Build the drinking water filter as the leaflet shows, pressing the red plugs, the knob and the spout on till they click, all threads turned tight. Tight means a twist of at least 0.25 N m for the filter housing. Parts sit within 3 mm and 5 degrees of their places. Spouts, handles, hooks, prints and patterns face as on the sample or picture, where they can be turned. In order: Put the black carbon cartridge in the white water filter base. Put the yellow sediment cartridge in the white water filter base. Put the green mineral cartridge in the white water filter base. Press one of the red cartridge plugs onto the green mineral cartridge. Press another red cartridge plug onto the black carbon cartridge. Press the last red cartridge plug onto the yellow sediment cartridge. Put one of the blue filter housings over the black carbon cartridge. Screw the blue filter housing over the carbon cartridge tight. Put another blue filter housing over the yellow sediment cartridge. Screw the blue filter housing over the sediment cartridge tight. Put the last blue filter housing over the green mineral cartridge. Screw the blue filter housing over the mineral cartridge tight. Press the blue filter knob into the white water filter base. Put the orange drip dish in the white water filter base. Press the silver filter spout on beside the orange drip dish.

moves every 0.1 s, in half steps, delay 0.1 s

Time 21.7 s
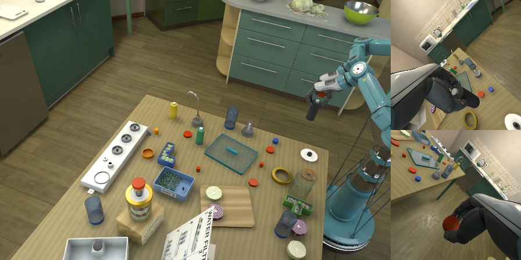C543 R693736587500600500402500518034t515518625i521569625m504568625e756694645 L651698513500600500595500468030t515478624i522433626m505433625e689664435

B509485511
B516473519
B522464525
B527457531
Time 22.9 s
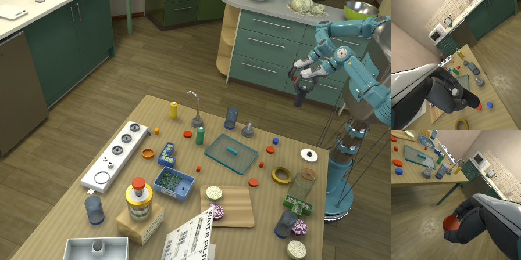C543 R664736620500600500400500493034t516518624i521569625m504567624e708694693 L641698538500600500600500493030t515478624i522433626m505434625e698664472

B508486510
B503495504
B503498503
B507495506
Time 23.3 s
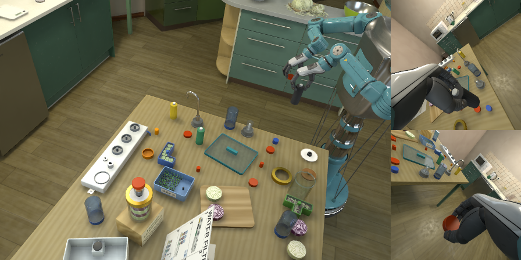C543 R660736623500600500400500490034t516518624i521569625m504567624e703694696 L640698540500600500600500496030t516478624i522433626m505434625e698664475

B513490510
B518485514
B523482518
B527479521
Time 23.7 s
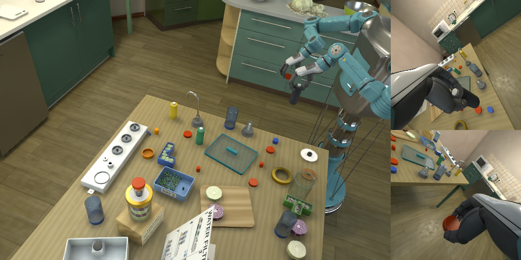C543 R653736624500600500401500487034t516518624i521569625m504567624e692694700 L636698541500600500600500499030t516478624i522433626m505434625e696664479

B531475524
B534472528
B538470531
B542468533
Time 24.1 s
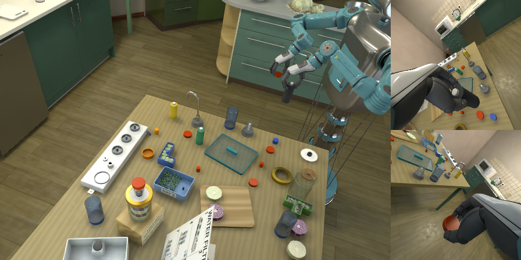C543 R637736627500600500402500479034t516518624i521569625m504567624e668694706 L626698543500600500600500507030t516478624i522433626m505434625e691664486

B545466535
B548464538
Rt500521495 B550461540
B552460541
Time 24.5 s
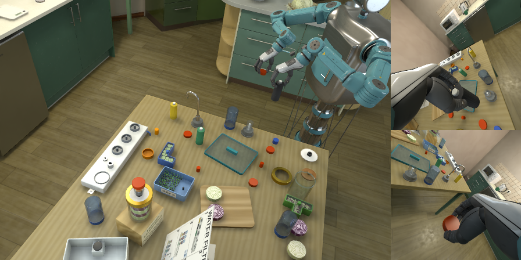C543 R614736630500600500405500468034t516518624i521569625m504567624e635694712 L613698545500600500598500519030t515478624i522433626m505434625e683664496

B554459542
B556458544
B556457545
B557457545
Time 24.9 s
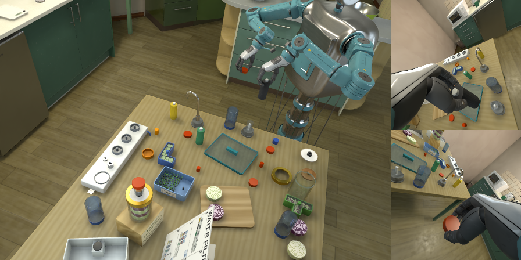C543 R586736629500600500410500456034t514518624i521568625m504567624e596694713 L597698545500600500595500532030t515478624i522433626m505434625e673664506

B557457544
B556458544
B555458544
Rt502522495 B555459543
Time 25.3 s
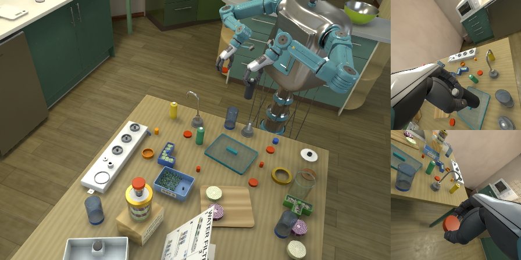C543 R561736626500600500416500445034t514518624i521568625m504567624e566694711 L582698543500600500590500543030t516478624i522433626m505434625e664664513

B553460542
B551461540
B549463538
B546465536
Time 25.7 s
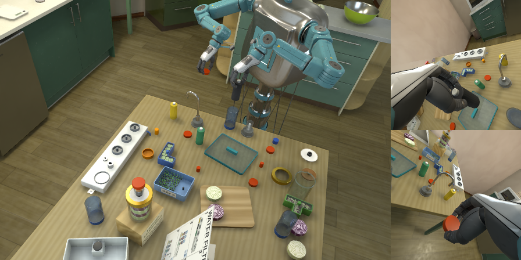C543 R532736617500600500425500433034t514518624i521568625m504567624e520694701 L565698538500600500583500556030t516478624i522433626m505434625e649664521

B542467534
B539469532
B536472529
B532475525
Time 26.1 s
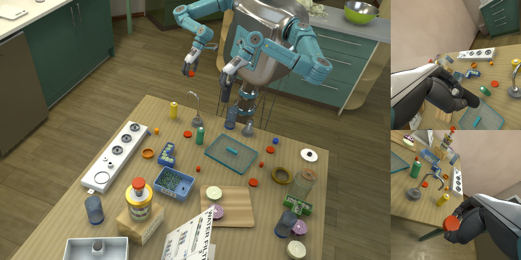C543 R513736609500600500433500426034t514518624i521568625m504567624e493694691 L553698534500600500577500564030t515478624i522433626m505434625e639664525

B527478522
B523482519
B519485515
Rt503522495 B515489511
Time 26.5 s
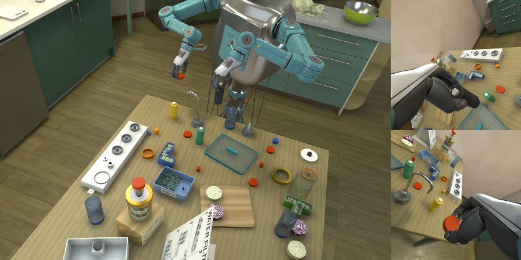C543 R501736602500600500438500422034t514518624i521568625m504567624e477694684 L546698530501600500572500569030t516478624i522433626m505434625e633664527

B510492508
B505496504
B501497502
B500495503
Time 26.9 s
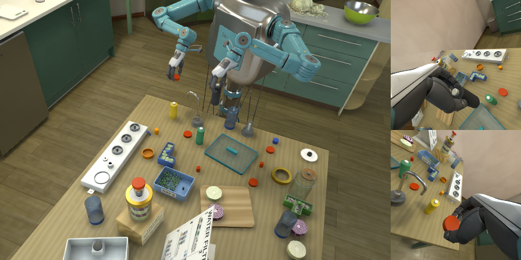C543 R497736600500600500439500421034t516518624i521568625m504567624e473694682 L544698529501600500571500570030t516478624i522433626m505434625e631664527

B501489507
B502482511
B502475515
B503470518
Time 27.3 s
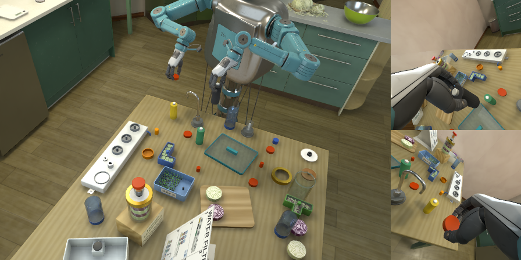C543 R496736601500600500441500419034t516518624i521568625m504567624e470694682 L544698531500600500570500572030t515478624i522433626m505434625e631664531

B504465521
B504459524
B505454528
B506450531
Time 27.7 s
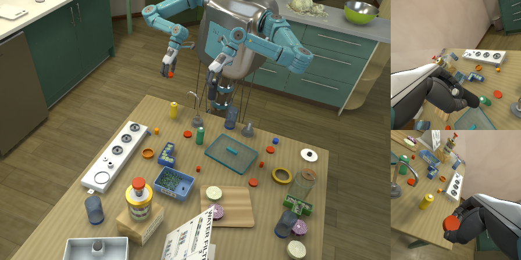C543 R486736606500600501447500415034t516518624i521568625m504567624e451694685 L539698539500600500564500577030t516478624i522433626m505434625e625664549

B506447533
B507443535
B507439537
B508436538
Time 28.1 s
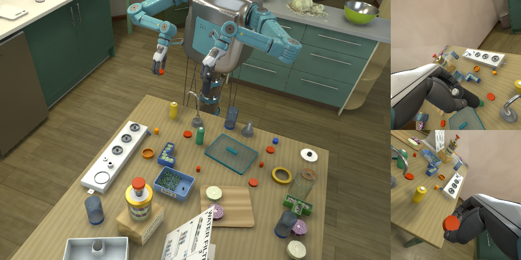C543 R474736610500600500455500411034t516518624i521568625m504567624e435694686 L533698549500600500557500582030t516478624i522433626m505434625e619664564

B508434540
Rt501522495 B508432542
Lt502473492m500507498 B509431542
B509430543
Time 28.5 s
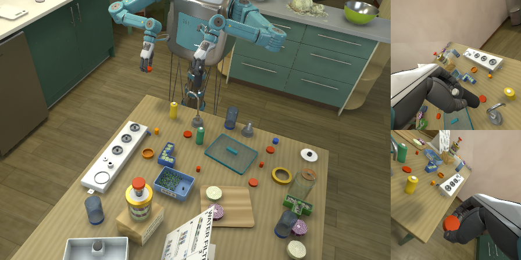C543 R455736615500600500468500405034t516518624i521568625m504567624e402694684 L522698563500600500545500590030t515478624i522433626m505434625e603664592

B509429543
B509429543
B508430542
B508432542
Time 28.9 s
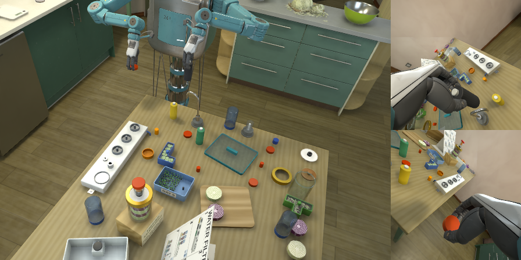C543 R436736617500600500481500402034t515518624i521568625m504567624e374694678 L509698574500600500532500595030t514478624i522433626m504433625e585664614

B508434541
B508436539
B508438537
B507441536
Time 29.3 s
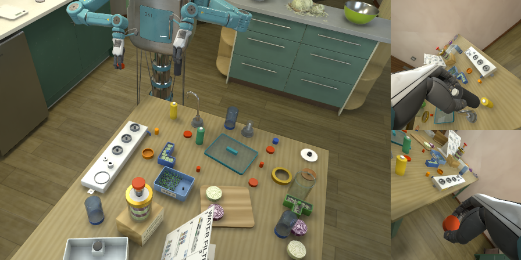C543 R418736616500600500494500400034t515518624i521568625m504567624e350694670 L496698583500600500520500598030t514478624i522433626m504433625e567664632

B506445534
B506449531
B505454528
Lt504473492m500508497 B504459525
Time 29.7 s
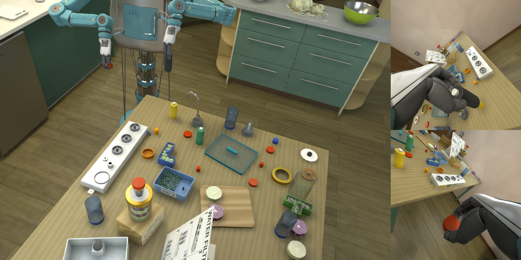C543 R404736614500600500504500400034t515518624i521568625m504567624e331694661 L485698589500600500510500600030t514478624i522433626m504433625e552664645

B504463522
B503468519
B503474516
B502481512
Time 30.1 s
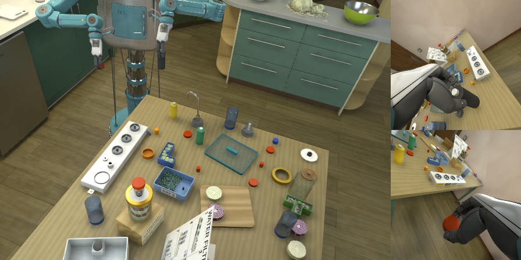C543 R395736612500600500510500400034t515518624i521568625m504567624e322694656 L478698592500600500504500600030t515478624i521433626m504433625e543664650

B501487508
B500492505
B501497503
B506497504
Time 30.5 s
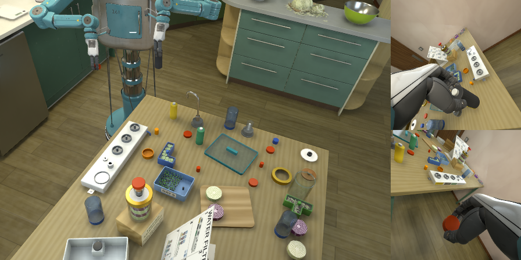C543 R392736611500600500513500401034t515518624i521568625m504567624e317694652 L475698594500600500501500600030t515478624i521433626m504433625e538664654

B514493509
B523487516
B530483522
B537479526
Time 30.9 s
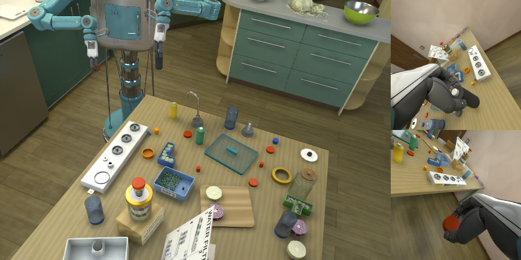C543 R392736603500600500516500401034t515518624i521568625m504567624e315694639 L475698589500600500497500600030t515478624i521433626m504433625e535664650

Rt500521495 B543476530
B548474534
B553472538
B556470540
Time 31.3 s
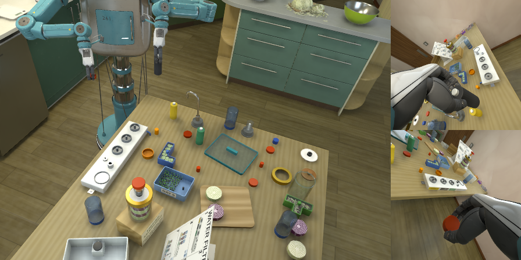C543 R391736581500600500526500403034t514518624i521568625m504567624e311694607 L476698575500600500488500599030t515478624i521433626m504433625e530664641

B558469541
B559468542
B560468542
B558469541
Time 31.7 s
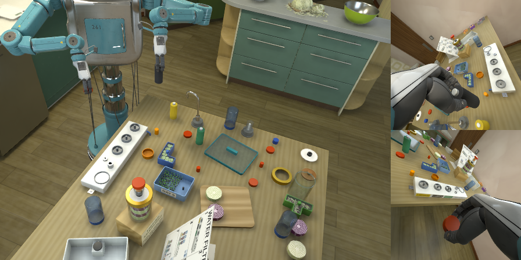C543 R394736552500600500538500408034t514518624i521568625m504567624e312694567 L479698557500600500475500597030t515478624i521433626m504433625e524664630

B555471539
B552473537
Rt502522495 B547475534
B541477530
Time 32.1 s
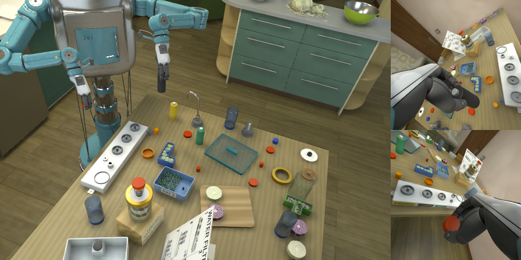C543 R401736526500600500549500413034t514518624i521568625m504567624e317694532 L484698541500600500463500593030t515478624i521433626m504433625e520664619

B535481525
B528485520
B521488515
B513492509
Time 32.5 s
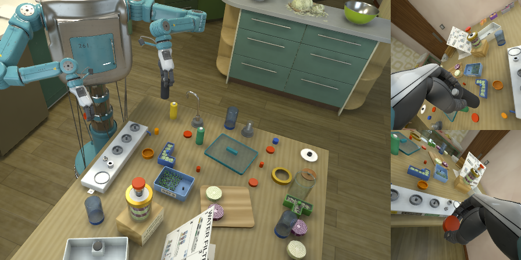C543 R406736510500600500555500417034t514518624i521568625m504567624e321694513 L488698531500600501457500590030t515478624i521433626m504433625e518664613

hold
hold
hold
hold
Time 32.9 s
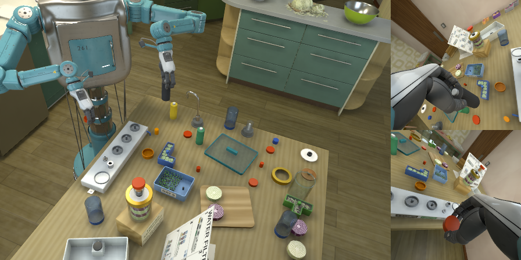C543 R407736508500600500556500417034t514518624i521568625m504567624e321694511 L489698530500600501456500590030t515478624i521433626m504433625e518664612

Rt503522495
hold
hold
hold
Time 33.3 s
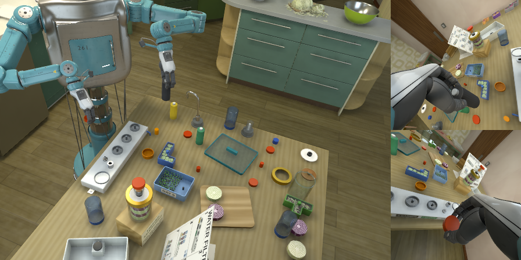C543 R407736508500600500556500417034t515518624i521568625m504567624e321694511 L489698530500600500456500590030t515478624i521433626m504433625e518664612

hold
hold
R500480500 L479518494
R500462500 L456538488500502500500
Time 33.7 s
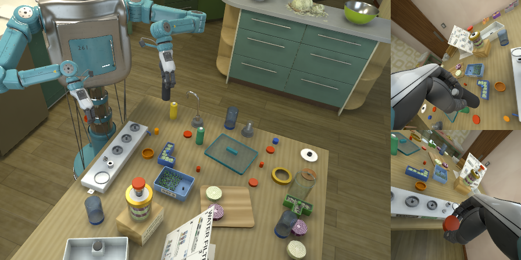C543 R407736509499600500556500417034t516518624i521568625m504567624e322694511 L489698530500600500456500590030t515478624i521433626m504433625e518664611

R500454500 L438554482500504500500
R500458500 L429560478500504500500
R500472500 L426564478500504500500
L426566478500504500500
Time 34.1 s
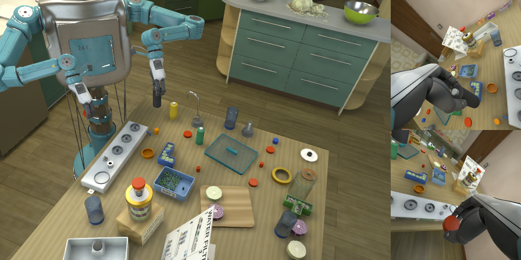C543 R407728509500600500556500417034t516518624i521568625m504567624e323691510 L477708527500600501458500591030t515478624i521433626m504433625e515669604

L425566480499506502500e467532444
L425564480
L428564479500504500500
L430566479500506500500
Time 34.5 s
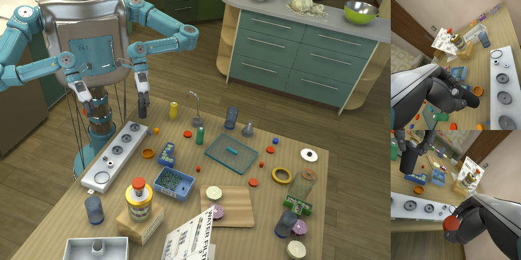C543 R407726509500600500556500417034t516518624i521568625m504567624e323690509 L461722522500600500461500592030t515478624i521433626m504433625e508676592

L436568481
L442566483499504502500
L456562488
L472552494498502499500e477524487
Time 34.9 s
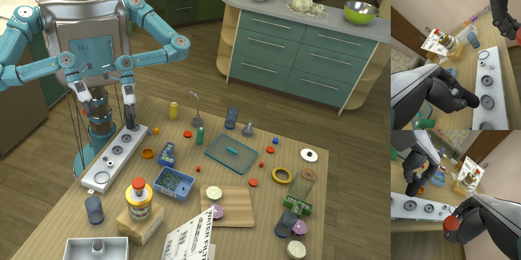C543 R407726508500600500556500417034t516518624i521568625m504567624e323690509 L446738517500600500464499593030t515478624i521433626m504433625e497688582

L487532497498502499500
Rt501522495
hold
hold
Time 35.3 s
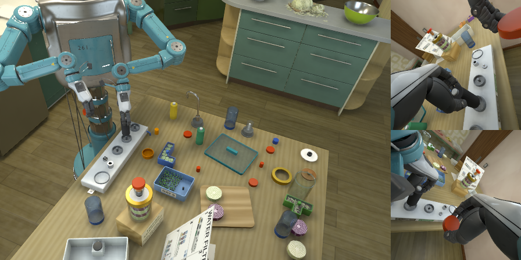C543 R407726508500600500556500417034t515518624i521568625m504567624e323690510 L443744517500600500465500594030t515478624i521433626m504433625e496689581

hold
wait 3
L501512498t506463486i498526489m501512496
L501524498499500502500t506460484i498528488m501513495
L500528500
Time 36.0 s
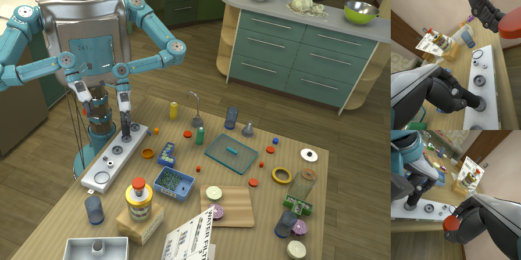C543 R407726508500600500556500417034t515518624i521568625m504567624e323690510 L444745517500600500465500594029t516478624i518433625m504434625e496691581

L500524500t503459483i504527489
L500522500t500459483i505526490
L500522500
Lt499460484i502528489m501511496
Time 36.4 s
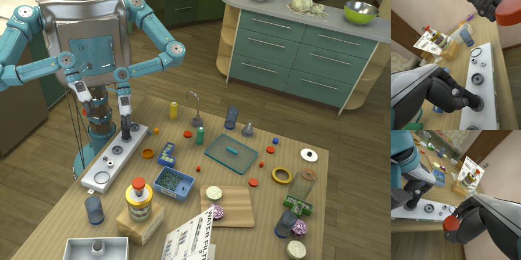C543 R406726509500600500556500417034t515518624i521568625m504567624e323690510 L443750516500600499465501594029t519478624i518433625m504435625e495693582

L502514501
hold
hold
L500518503
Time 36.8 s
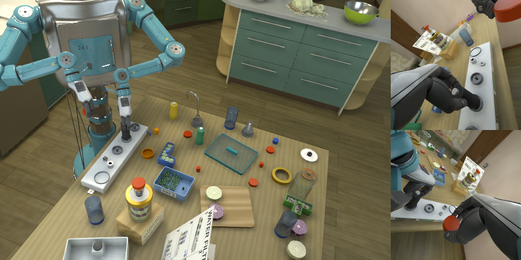C543 R407726509500600500556500417034t515518624i521568625m504567624e323690510 L443751516499600499465501594029t515477624i523433625m505433625e495693582

L500524503
L502530504
L502532504i497528488m500514495
L500534503
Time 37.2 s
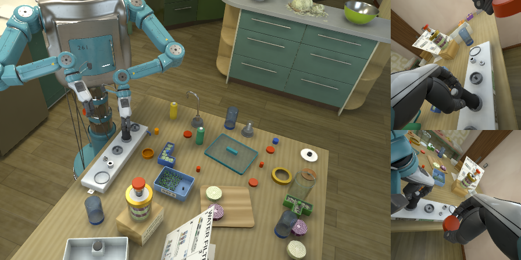C543 R406726509500600500556500417034t515518624i521568625m504567624e323690510 L443753516500600499465501594029t511477624i523434625m505432625e495695583

L499532504t509461484
Lt508460484i500526489m499514494
L504528505
hold
